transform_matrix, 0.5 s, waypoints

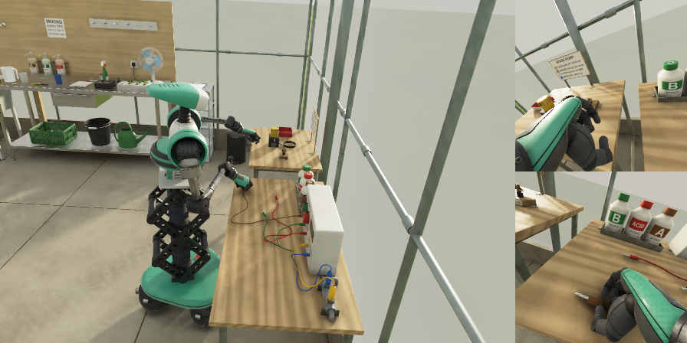R 374 82 11, 12 35 -93, 94 -33 0, 9, tips 17 30 106, 18 64 107, 6 43 74, -10 40 65, -22 39 59. L 473 285 204, 28 -25 -93, -93 -30 -20, 14, tips 18 -26 106, 17 -67 108, 7 -43 74, -10 -40 66, -22 -39 59. Base. Camera -21 -1800 1111, 22 86 -45, 97 -22 5
right matrix: 0.307 0.944 0.124 0.374 0.877 -0.331 0.349 0.082 0.371 0.002 -0.929 0.011; gripper: 0.009; thumb: 0.017 0.030 0.106; index: 0.018 0.064 0.107; middle: 0.006 0.043 0.074; ring: -0.010 0.040 0.065; little: -0.022 0.039 0.059
left matrix: 0.222 -0.934 0.280 0.473 -0.921 -0.295 -0.254 0.285 0.320 -0.201 -0.926 0.204; gripper: 0.014; thumb: 0.018 -0.026 0.106; index: 0.017 -0.067 0.108; middle: 0.007 -0.043 0.074; ring: -0.010 -0.040 0.066; little: -0.022 -0.039 0.059
base: 0.000 0.000 0.000

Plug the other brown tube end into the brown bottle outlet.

right matrix: 0.314 0.941 0.128 0.376 0.874 -0.339 0.348 0.087 0.371 0.003 -0.929 -0.005; gripper: 0.011; thumb: 0.017 0.029 0.107; index: 0.017 0.066 0.108; ring: -0.010 0.040 0.066; little: -0.021 0.039 0.060
left thumb: 0.018 -0.027 0.106; index: 0.018 -0.067 0.108; little: -0.021 -0.039 0.059
